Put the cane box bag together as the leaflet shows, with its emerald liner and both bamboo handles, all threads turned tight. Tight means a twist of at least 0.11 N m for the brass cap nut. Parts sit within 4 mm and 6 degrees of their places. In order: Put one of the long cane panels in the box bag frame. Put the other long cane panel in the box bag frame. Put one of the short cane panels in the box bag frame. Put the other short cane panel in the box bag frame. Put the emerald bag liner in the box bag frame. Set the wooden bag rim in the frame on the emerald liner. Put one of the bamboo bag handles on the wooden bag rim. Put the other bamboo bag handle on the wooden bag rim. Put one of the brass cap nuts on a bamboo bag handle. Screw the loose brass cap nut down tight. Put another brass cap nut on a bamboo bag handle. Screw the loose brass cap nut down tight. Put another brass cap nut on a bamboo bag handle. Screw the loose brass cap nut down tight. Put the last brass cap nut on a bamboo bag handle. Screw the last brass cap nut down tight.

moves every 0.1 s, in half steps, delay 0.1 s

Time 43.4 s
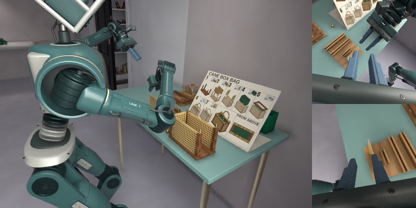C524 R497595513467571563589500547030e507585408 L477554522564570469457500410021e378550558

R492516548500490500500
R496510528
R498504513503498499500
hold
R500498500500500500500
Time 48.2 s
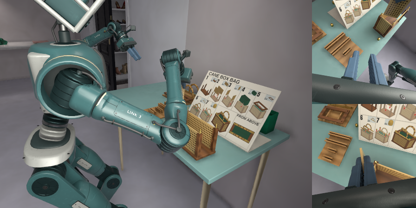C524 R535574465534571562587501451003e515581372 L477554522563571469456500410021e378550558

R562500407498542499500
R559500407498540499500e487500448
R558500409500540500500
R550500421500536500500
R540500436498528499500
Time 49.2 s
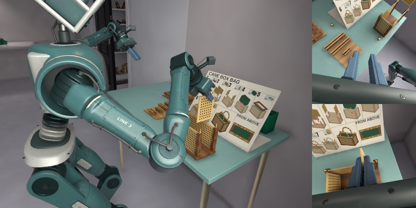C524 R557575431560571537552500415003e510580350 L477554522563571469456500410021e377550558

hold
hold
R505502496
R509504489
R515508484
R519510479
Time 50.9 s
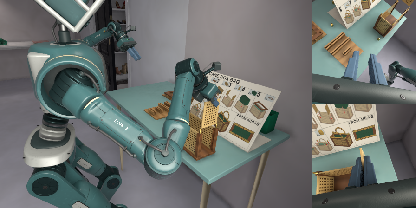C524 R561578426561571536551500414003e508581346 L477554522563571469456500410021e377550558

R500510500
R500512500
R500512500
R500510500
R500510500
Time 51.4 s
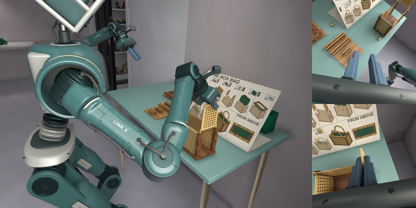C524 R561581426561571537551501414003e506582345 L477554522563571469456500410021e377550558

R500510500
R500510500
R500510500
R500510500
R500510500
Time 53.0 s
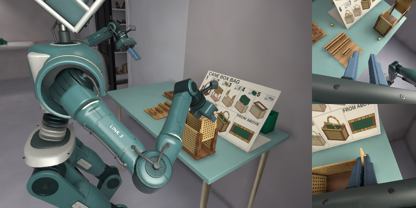C524 R561596426561570537551501414003e501588341 L477554522563571469456500410021e377550558

R498554499
R498546499
R500536500
R500522500
R500512500
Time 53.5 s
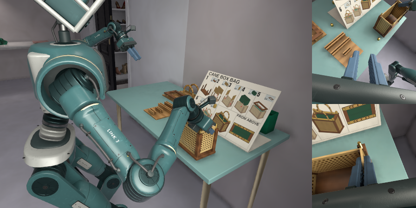C524 R561610426561570537551501414003e496592340 L477554522563571469456500410021e377550558

R500506500
R500502500500500500517
hold
hold
hold
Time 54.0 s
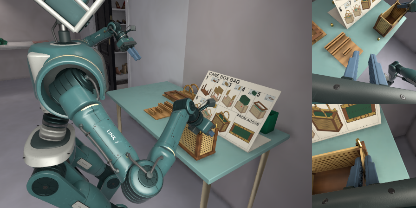C524 R561612426561570537551501414012e496593340 L477554522563571469456500410021e377550558

hold
hold
R500488500
R500472500
R499448497
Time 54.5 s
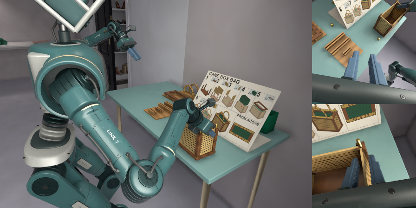C524 R561611426561570537551501414020e496593340 L477554522563571469456500410021e377550558

R498430492
R493424474500502500500
R488426453500504500504
R485434432499504502500
R482440418499504502500
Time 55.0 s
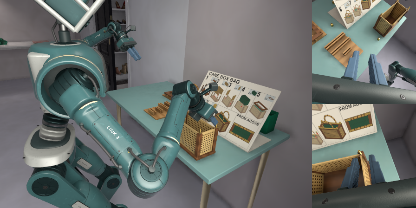C524 R560593420562570536549501413024e499586337 L477554522563571469456500410021e377550558

R479440412499504502500
R478440411499504502500
R479440412499506502500
R482444416499506502500
R484456434
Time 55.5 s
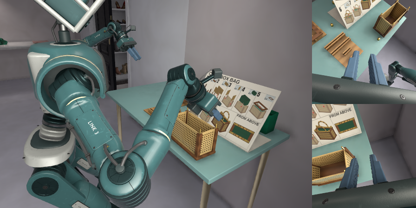C524 R554576396563571533546501411024e489570318 L477554522563571469456500410021e377550558

R488470453499502502500
R491476463e458444470
R493476467e449410471
R490474460499502502500e426358475
R485464440499506502500e400348484
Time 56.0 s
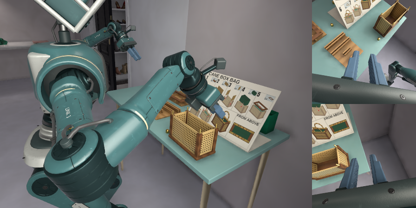C524 R551567383563571531544501410024e475550307 L477555522563571469456500410021e378550558

R482458416502508501500e389390494
R480462403502508501500
R478472399500506500500
R476486398500506500500
R474494394499506502500
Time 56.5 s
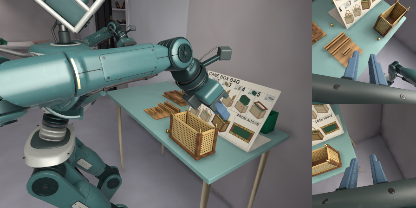C524 R546557361564571528540501408024e448524305 L477554522563571469456500410021e378550558

R475498392499506502500
R475500392499504502500
R475502392499504502500
R474502394499506502500
R475500397499506502500
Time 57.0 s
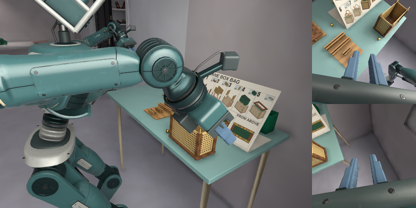C524 R539557332565572525536501407024e430527305 L477554522563571469456500410021e378550558

R477500405499506502500
R483500428
R491500456
R496500478
hold
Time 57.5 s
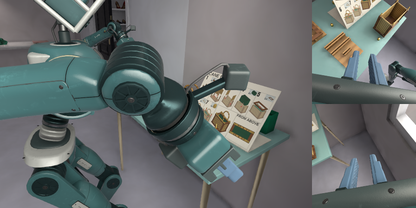C524 R534557311565573523532501405024e424530306 L477554522563571469456500410021e378550558

R500500500
hold
hold
B500499502
B499496506
B498494510
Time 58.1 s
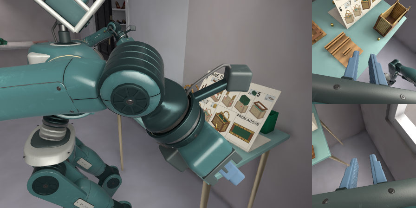C524 R534557310565573523533501405024e424530306 L476554522564571469456500410021e377550558

B497492513
B496490517
B495488521
B495485524
B495483528
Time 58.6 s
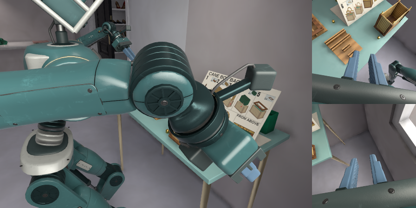C524 R541557312563573527538501408024e431530301 L470554520565571473462500407021e370550551

B494481531
B493479535
B492477538
B492476542
B491474545
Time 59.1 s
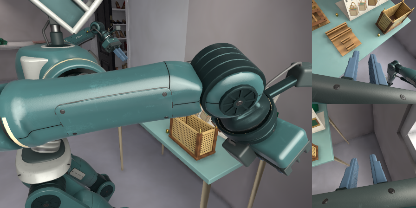C524 R556557318559573535550501413024e447530293 L458554515568571482475500403021e356550533

B491472547
B490470550
B490468553
B489467555
B489465557
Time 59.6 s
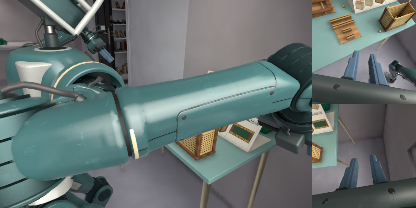C524 R575557330551573545565501424024e472530285 L442554505571571495493500400021e339550504

B489464560
B489463561
B489463563
B488462564
B488460566
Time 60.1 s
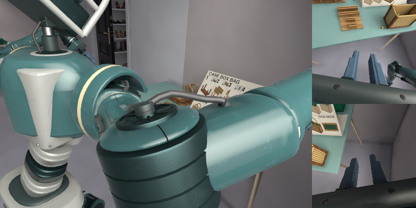C524 R595557349540573556581501441024e505530281 L426554489570571512516500401021e325550465

B488459567
B488459568
B487459568
B487459568
B488459569
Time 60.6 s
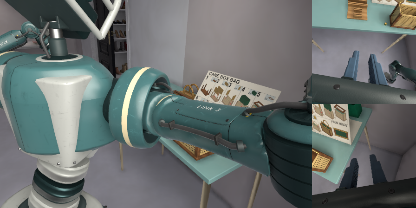C524 R612557374524573564593501464024e541530286 L412554467565571529541500409021e321550418

B488459569
B488459568
B487459568
B487460567
B488461566
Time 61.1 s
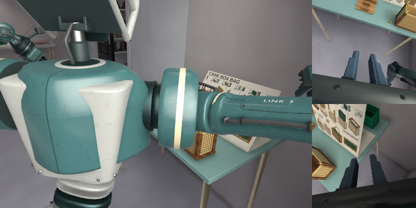C524 R622557404507573568599501489024e576530301 L405554442555571545563500422021e329550371

B488461565
B488461564
B489462562
B489464560
B489466558
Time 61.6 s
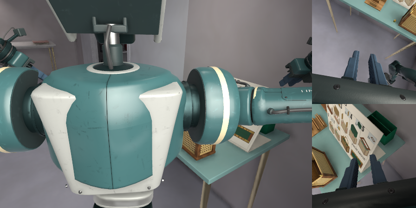C524 R624557433490573568599501513024e604530322 L404554417542571557580500440021e348550330

B489466557
B490467554
B490469551
B491471549
B491473546
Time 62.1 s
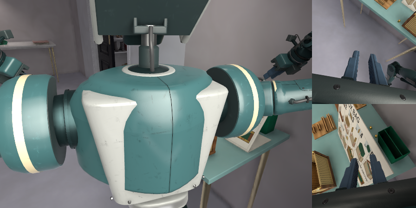C524 R620557457476573564594501533024e624530345 L408554397530571564590500457021e371550300

B491475543
B492476540
B493478537
B493480533
B494482530
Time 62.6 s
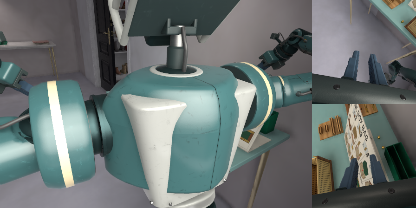C524 R613557475467573560588501548024e635530365 L414554383520571568596500472021e393550280

B495484526
B496487523
B496489519
B496491515
B497493511
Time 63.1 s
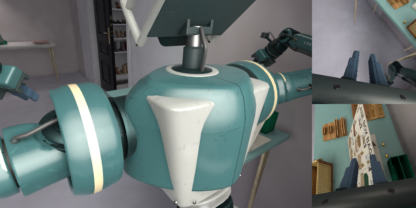C524 R609557484462573557583501555024e640530378 L418554375514571569598500480021e407550270

B499496507
B500498504
hold
hold
R514500504
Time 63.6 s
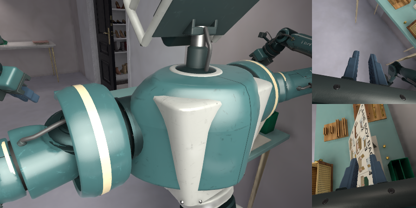C524 R607557486460573556582501557024e641530382 L419554373512571570598500482021e411550268

R530500513
R557500523
R577504532
R583516531
R575530528501502498500
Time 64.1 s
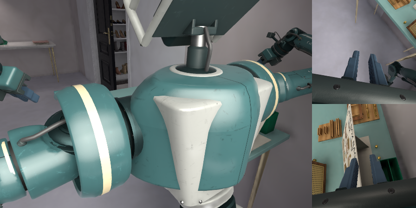C524 R621557492460573556582502557024e642532385 L419554373512571570598500482021e411550268

R559550523
R546570518
R532590514
R523600508
R518602505
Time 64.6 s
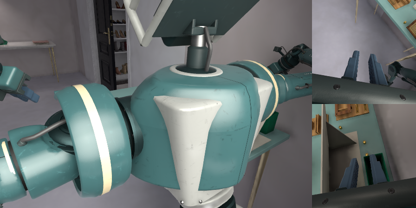C524 R634576497461573556583501556024e642538391 L419554373512571570598500482021e411550268

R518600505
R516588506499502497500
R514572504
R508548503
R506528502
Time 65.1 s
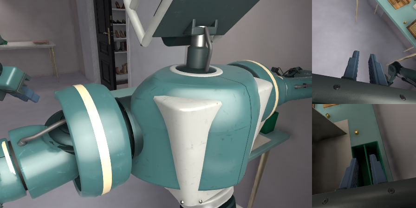C524 R638599498462573557583500556024e643545394 L419554373512571570598500482021e411550268

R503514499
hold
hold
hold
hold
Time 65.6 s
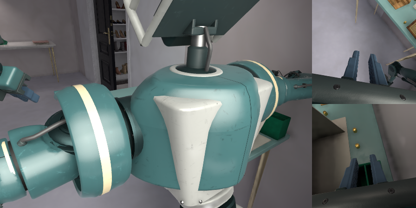C524 R639601498462573557583500556024e643546395 L419554373512571570598500482021e411550268

hold
hold
R502506504
R504512508
R507522512
R510530514
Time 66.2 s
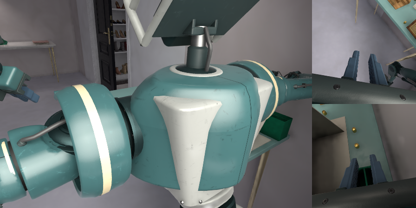C524 R639603499462573557583500556024e642547396 L419554373512571570598500482021e411550268

R507534512500498500500
R502536504
R500536500
R500532500
R502532497
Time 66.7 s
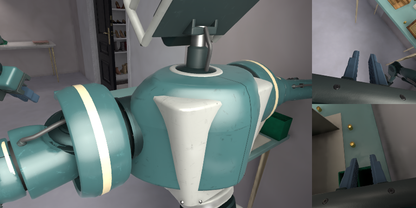C524 R640610502461572557583500557024e642550400 L418554373513571570598500482021e411550268

R501520498
R502516497
R501514498497500501476
hold
R501510498498500499500
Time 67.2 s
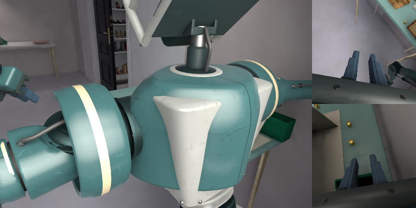C524 R640614501461573557583500556021e641551401 L418555373513571570598500482021e411550268

hold
hold
hold
hold
hold
R501500498e501504496
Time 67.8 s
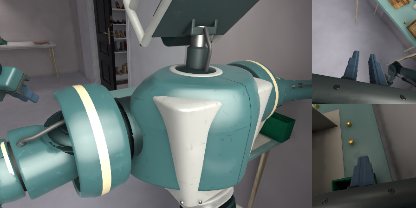C524 R640614501462573557583500556000e641551401 L418555373512571570598500482021e411550268

R501488498e502500494
R501466498e503492488
R503450492
R508456474
R514468457500500500524
